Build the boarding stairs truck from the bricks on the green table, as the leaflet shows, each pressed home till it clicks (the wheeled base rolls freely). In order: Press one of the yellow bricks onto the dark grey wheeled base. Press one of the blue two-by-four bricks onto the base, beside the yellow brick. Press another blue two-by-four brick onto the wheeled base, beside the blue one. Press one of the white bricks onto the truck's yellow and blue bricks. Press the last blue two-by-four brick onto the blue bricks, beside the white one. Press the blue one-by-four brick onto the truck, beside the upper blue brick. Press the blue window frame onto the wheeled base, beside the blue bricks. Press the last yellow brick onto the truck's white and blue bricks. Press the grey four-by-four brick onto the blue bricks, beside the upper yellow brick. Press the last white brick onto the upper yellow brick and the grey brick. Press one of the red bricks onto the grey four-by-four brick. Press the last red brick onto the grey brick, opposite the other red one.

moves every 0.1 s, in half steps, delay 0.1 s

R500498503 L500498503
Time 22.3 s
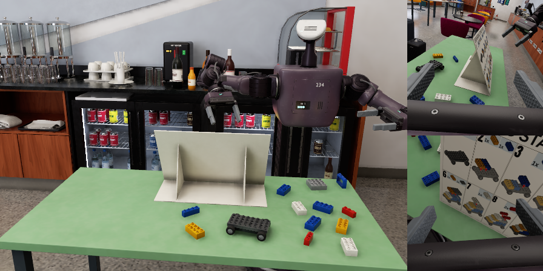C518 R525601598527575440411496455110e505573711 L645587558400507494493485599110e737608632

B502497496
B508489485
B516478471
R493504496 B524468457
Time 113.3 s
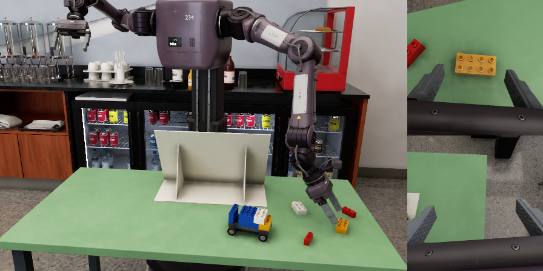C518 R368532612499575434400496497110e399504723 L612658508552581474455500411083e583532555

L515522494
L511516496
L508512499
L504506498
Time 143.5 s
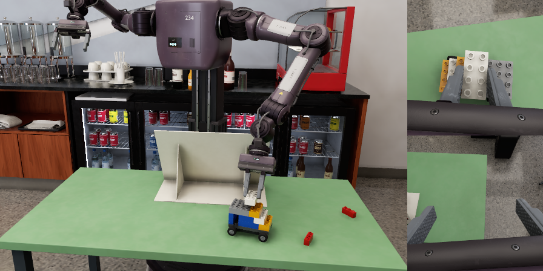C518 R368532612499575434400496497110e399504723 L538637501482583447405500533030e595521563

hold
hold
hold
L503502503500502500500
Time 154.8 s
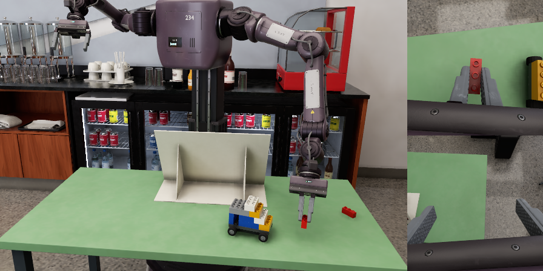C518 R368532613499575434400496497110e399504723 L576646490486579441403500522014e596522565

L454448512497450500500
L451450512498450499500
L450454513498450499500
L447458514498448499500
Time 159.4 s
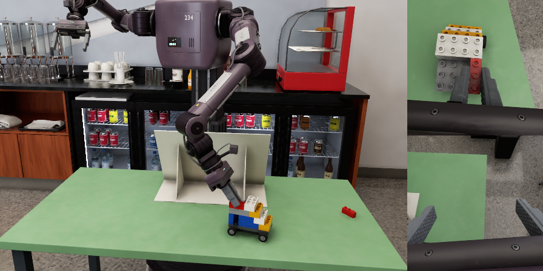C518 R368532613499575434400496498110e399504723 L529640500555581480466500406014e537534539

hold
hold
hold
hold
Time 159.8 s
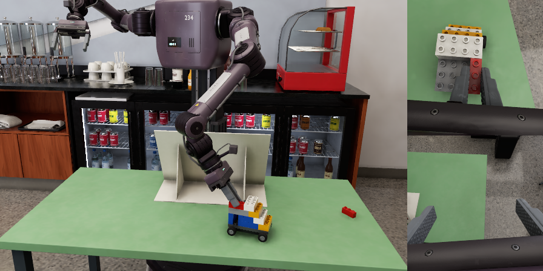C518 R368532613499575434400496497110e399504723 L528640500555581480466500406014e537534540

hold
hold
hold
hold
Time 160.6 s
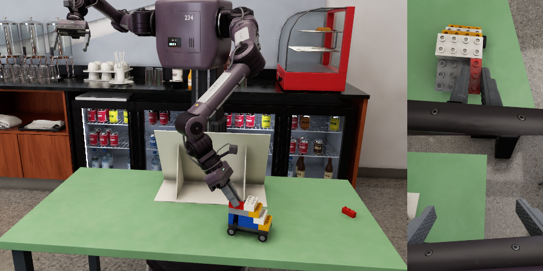C518 R368532613499575434400496497110e399504723 L528640499556581480466500406014e536534540

L504506501
L504502501500500500516
L506500499
hold
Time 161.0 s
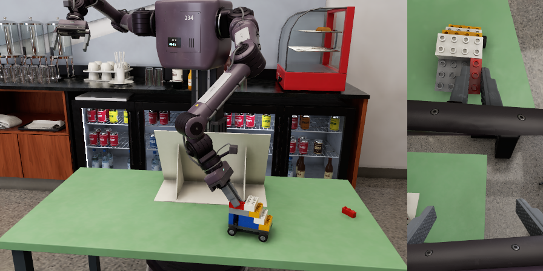C518 R368532612499575434400496497110e399504723 L529640499556581480466500406020e537534539

hold
L502494504
L500480503
L506464499500502500505
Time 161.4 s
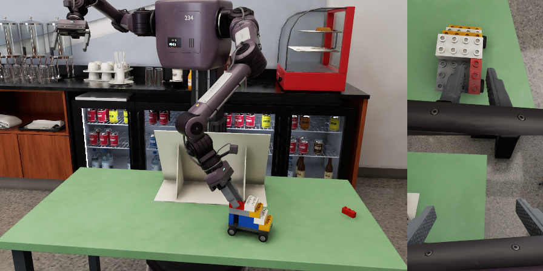C518 R368532613499575434400496498110e399504724 L529639499556581480466500406030e538533539

L530452501499504502500
L557450503500508503500e569448489
L590460504502516501500e591440497
L613474510502520501500
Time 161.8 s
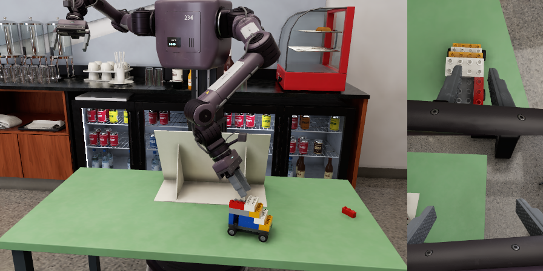C518 R368532613499575434400496497110e399504724 L540629500553581476459500409035e553523537

L625486518502522504500
L626494520502524504500
L625502528502524501500
L621508535502524501500e622484587
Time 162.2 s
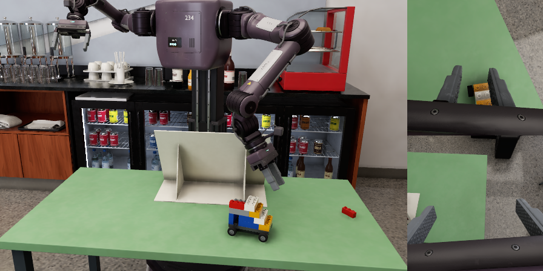C518 R368532613499575434400496497110e399504724 L564627503548582469446500416035e575516545

L618514542502524501500e615488602
L618518548500524500500e595482604
L612524553499524502500
L608530558499524502500
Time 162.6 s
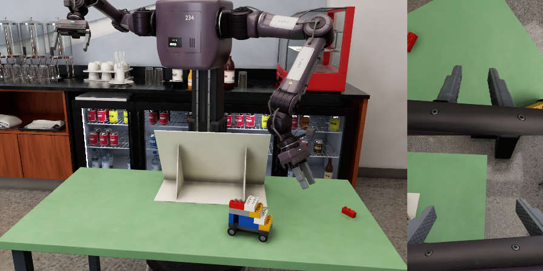C518 R368532613499575434400496497110e399504723 L592632515540583461430500428035e602511571

L603534564498524499500
L599538566498526499500
L590542561497524500500
L579544555497522500500
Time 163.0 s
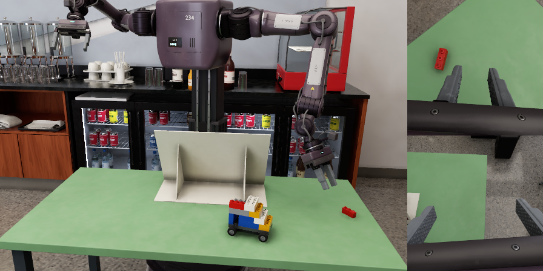C518 R368532613499575434400496497110e398504723 L614640529533582454419500442035e606508579

L561544542500516500500
L547542531500512500500e480536474
L531536515e486540483
L521528507e491532492
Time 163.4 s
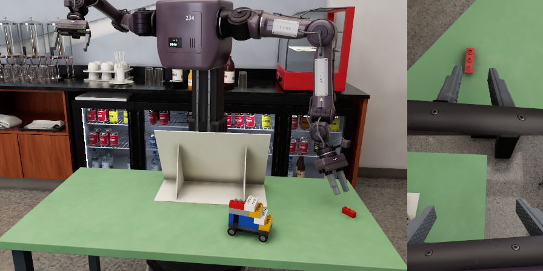C518 R368532612499575434400496497110e398504723 L625650536528582451413500450035e603515574

L510514500
L503504503
hold
hold
hold
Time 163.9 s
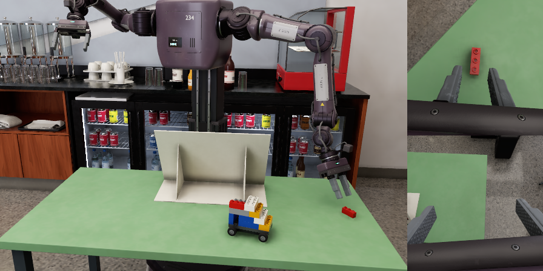C518 R368532612499575434400496497110e399504723 L626652536529582451414500450035e602518573

L500498503
hold
L499498504
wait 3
L504512493498502499500
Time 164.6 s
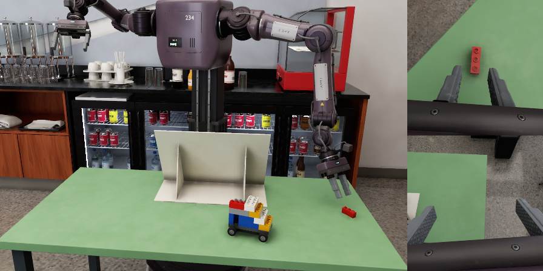C518 R368532613499575434400496497110e399504723 L626651536529582451414500450035e602517573

L507524485
L510532482
L511534480
L510532482
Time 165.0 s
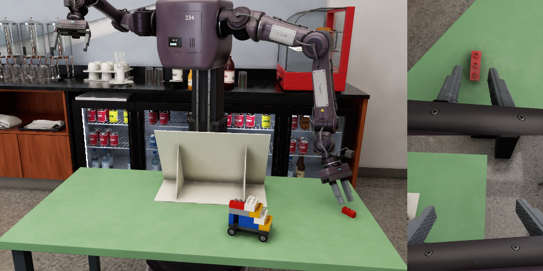C518 R368532612499575434400496497110e399504723 L628658532529582450413500450035e599525570

L509524486
L506516489
L505512494
hold
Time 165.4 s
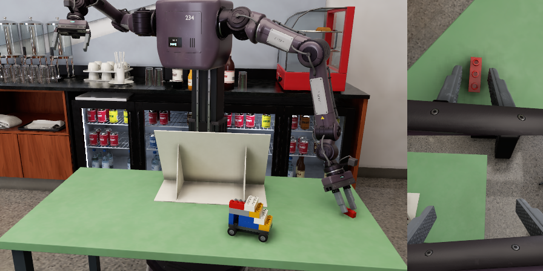C518 R368532612499575434400496497110e399504723 L629663529529582450413500450035e596531569

L500500500
hold
L499498502499500502472
hold
hold
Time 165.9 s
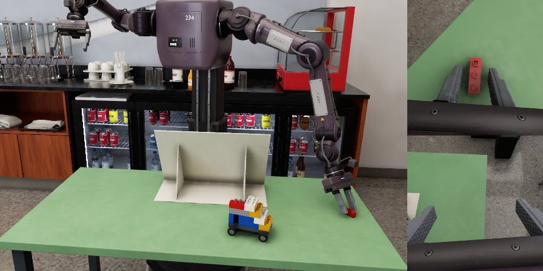C518 R368532612499575434400496497110e399504723 L629663529528582450413500450035e596531569

hold
hold
hold
hold
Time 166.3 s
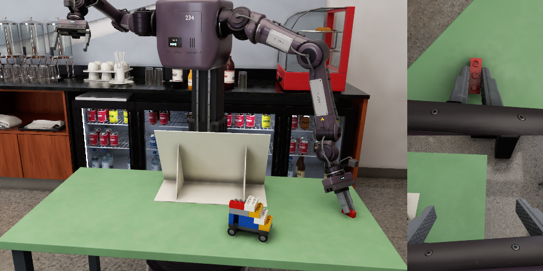C518 R368532612499575434400496497110e399504723 L629663529528582450413500450015e596531569

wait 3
L499482502
L497462500
L483446489500496500500
L464440478500492500500
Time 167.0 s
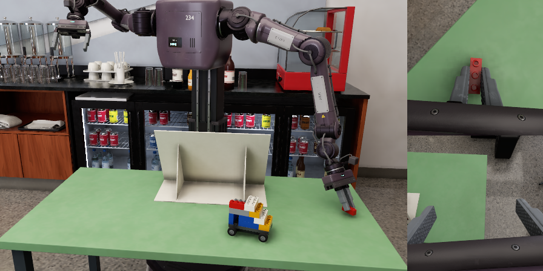C518 R368532612499575434400496497110e399504723 L629658529529582450413500450014e599523571

L441436465500486500500
L423434455500480500500
L410438452500476500500
L404442453500476500500
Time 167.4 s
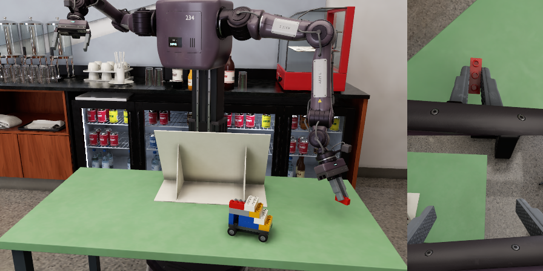C518 R368532613499575434400496498110e399504723 L615644520534582454420500440014e603513573

L399448456500476500500
L394454462500476500500
L390460470500476500500
L388462475501476498500
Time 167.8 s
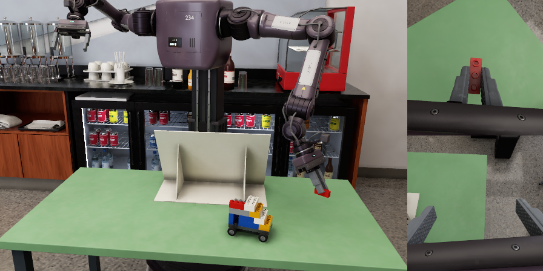C518 R368532612499575434400496498110e399504723 L592633510542582461432499426014e599515568

L386468484501476498500
L384476493501476498500e422546428
L382484502501476498500e409546428
L386488507501476498500e400546436
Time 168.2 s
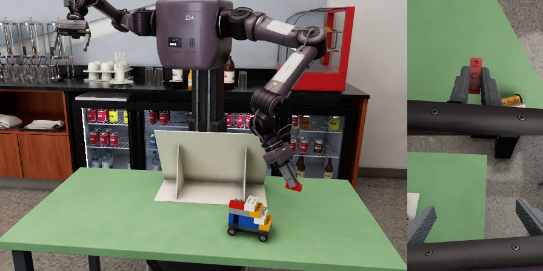C518 R368532612499575434400496498110e399504723 L567627506548582469446499416014e584524553

L395496515503478500500e393530441
L405502518500480500500e389496440
L421506518500482500500e393482448
L435510516500486500500e404484463
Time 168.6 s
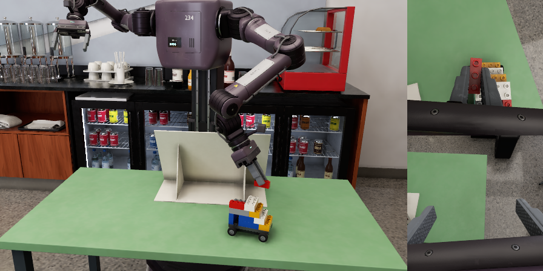C518 R368532612499575434400496498110e399504723 L544626508552582477460499408014e562526541

L449518515500490500500e423496478
L460522511500494500500e438502488
L475522508e455506494
L489520504e473506498
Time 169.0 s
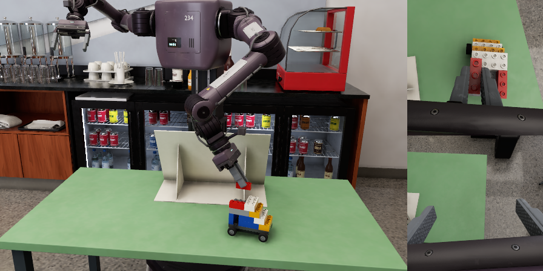C518 R368532613499575434400496498110e399504723 L533630511554582480466500406014e550525538

Le487504500
L503504503
hold
L502500501500498500500
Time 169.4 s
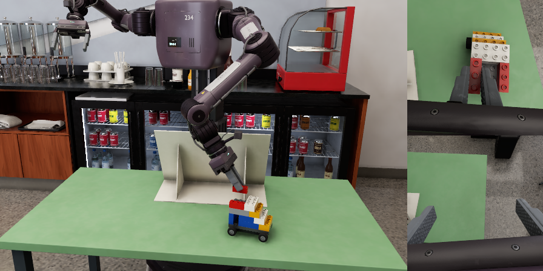C518 R368532613499575434400496497110e399504724 L532633511554582481466500406014e547526537

hold
hold
hold
hold
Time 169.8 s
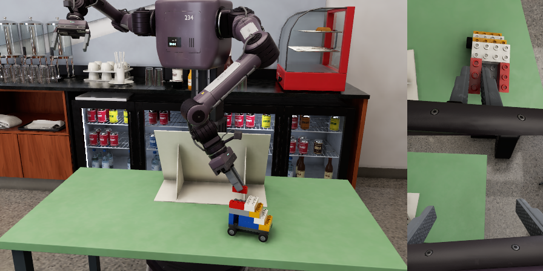C518 R368532613499575434400496497110e399504724 L532633511554582481467500406014e546526537

L504498501
hold
L503500500
L503500500
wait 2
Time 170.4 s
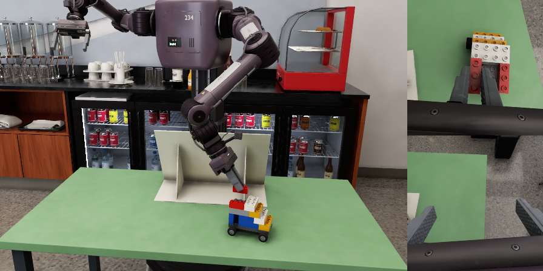C518 R368532613499575434400496497110e399504724 L532633511554582481467500406014e547526537

L503506500
L503512500499502502500
L502518501
L502522501
L504522501
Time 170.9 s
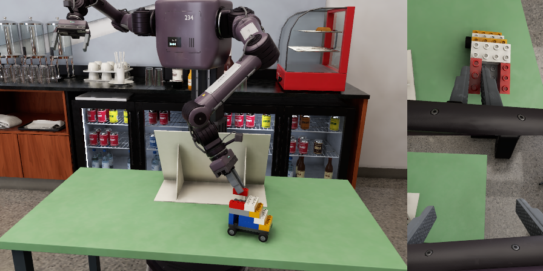C518 R368532613499575434400496497110e399504724 L532635511554582480466499406014e546527538

L504516501
L503510500
L503506500
L503504503
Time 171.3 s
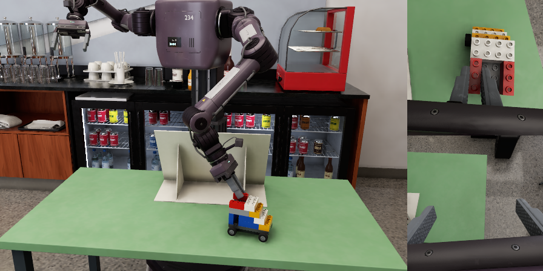C518 R368532613499575434400496497110e399504724 L533639510553582480466499406014e545530538

L503506503
L502508501
L500512503
L502518501502500501500
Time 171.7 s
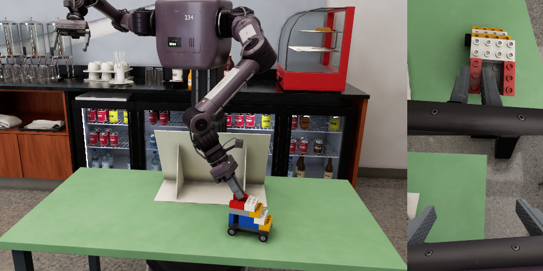C518 R368532613499575434400496497110e399504724 L533639511554582480466499406014e545530538

L503522503
L503522503500500503500
L504522501
hold
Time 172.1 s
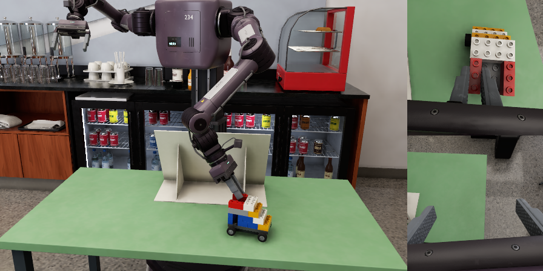C518 R367532613499575434400496497110e399504723 L532639511554582480466500406014e544530538

hold
hold
hold
L504510501
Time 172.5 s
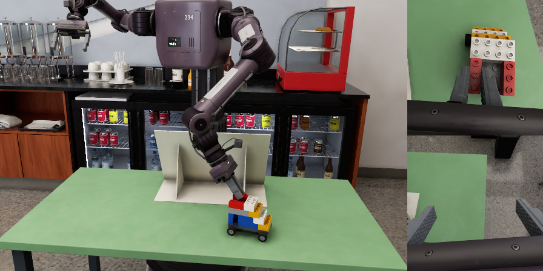C518 R368532613499575434400496497110e399504723 L532639511554582480466500406014e544530538

L504500501499500502500
L504492501
L503486503
L502486504
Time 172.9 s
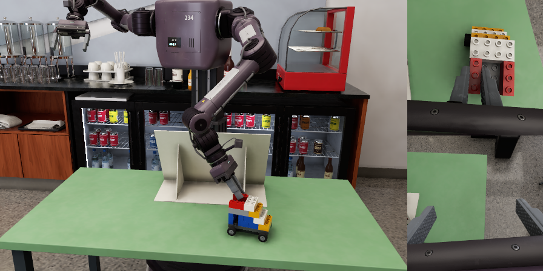C518 R368532612499575434400496497110e399504723 L532639510554582480466499406014e545530538

L500492503500500500500
hold
hold
hold
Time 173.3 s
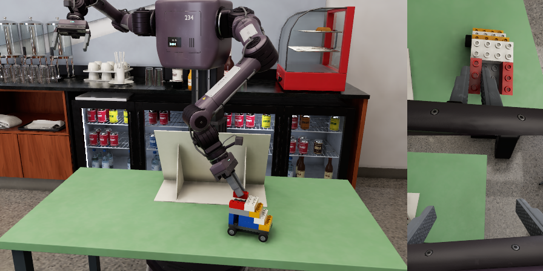C518 R368532613499575434400496498110e399504724 L532637511554582480466499406014e546529538

hold
L503506503
L505510504
L505510504
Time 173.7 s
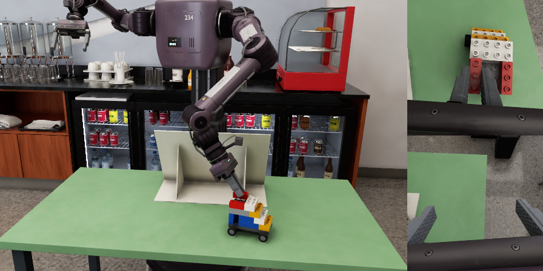C518 R368532613499575434400496497110e399504724 L532638511554582480466499406014e545529538

L502506501
L503506500
L503506500
L500508503
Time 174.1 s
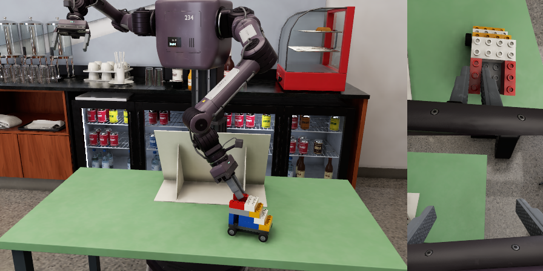C518 R368532613499575434400496497110e399504724 L533639511554582480466499406014e545530538

L500514503
L502518501502500504500
L504516501
hold
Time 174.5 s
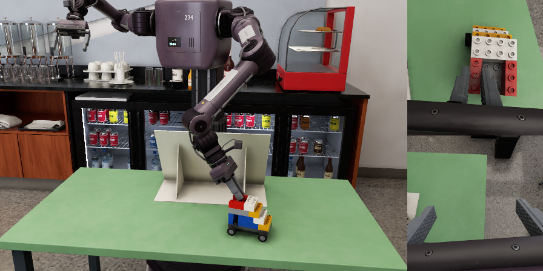C518 R368532613499575434400496497110e399504723 L533640511554582480466499406014e544531539

hold
L502514501
hold
hold
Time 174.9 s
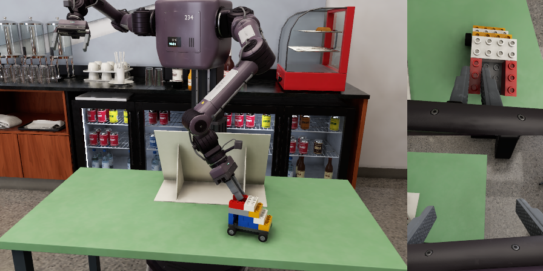C518 R368532613499575434400496497110e399504723 L532640511554582480466499406014e544531539

L503514503502500504500
hold
hold
hold
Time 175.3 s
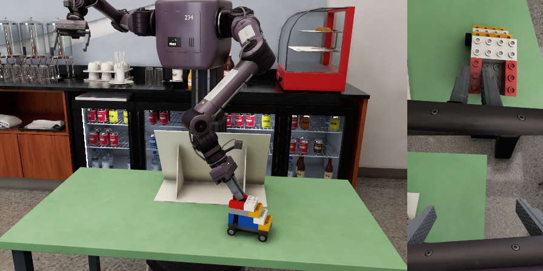C518 R368532613499575434400496497110e399504723 L532640511554582480466499406014e544531539

hold
hold
L504508501502500501500
L504502501502500501516
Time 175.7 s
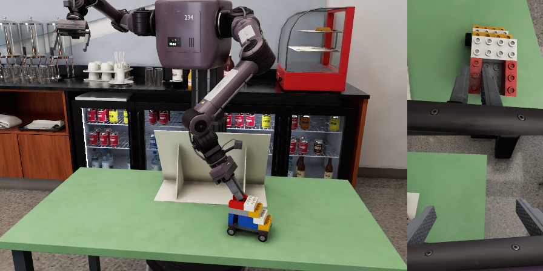C518 R368532613499575434400496497110e399504723 L532640511554582480466499406014e544531539

hold
hold
hold
L502494501
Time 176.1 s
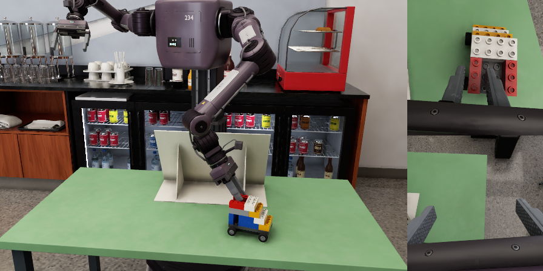C518 R368532612499575434400496497110e399504723 L533641511554582481466500406030e544531539

L502478501
L500460500
L492440504e500458487
L478426511500500500540e484436482
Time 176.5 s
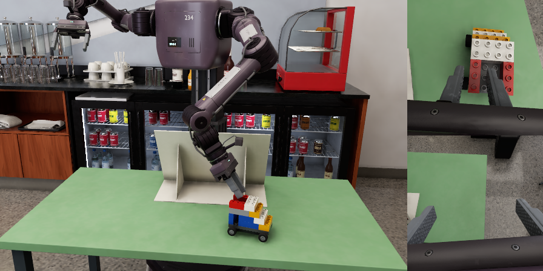C518 R368532613499575434400496498110e399504724 L532636511554582481466500406030e546528538

L460416517500500500540e466428482
L451416522500500500540e452426486
L451428522498498499540e447436492
L458444520498498499538e449446497
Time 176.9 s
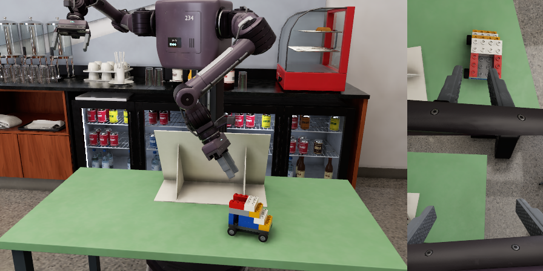C518 R368532613499575434400496497110e399504723 L523617514553582480466499406049e538510534

L470462514501500498500e457458501
L481476508e466466503
L492488504
hold
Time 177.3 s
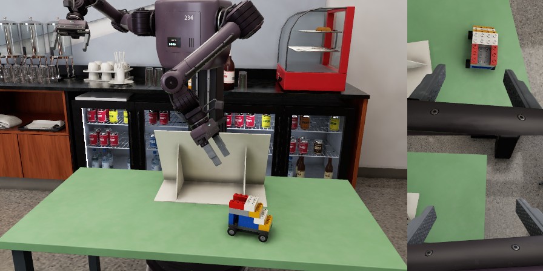C518 R368532613499575434400496497110e399505723 L516610517554582480466499406080e531502534

hold
L502500501
hold
hold
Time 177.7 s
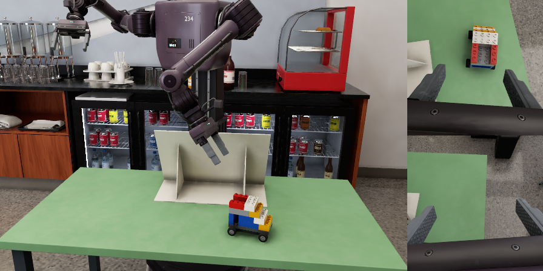C518 R368532613499575434400496497110e399505723 L516609517554582480466500406080e531502534

hold
hold
hold
hold
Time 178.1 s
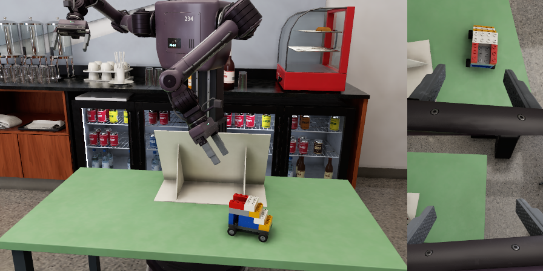C518 R368532613499575434400496497110e399505723 L516609517554582480466500406080e531502534

hold
hold
hold
hold
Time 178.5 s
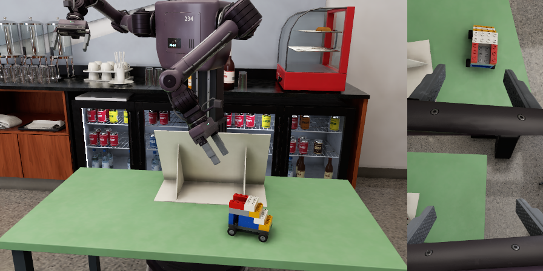C518 R368532613499575434400496497110e399505723 L516609517554582480466500406080e531502534

done
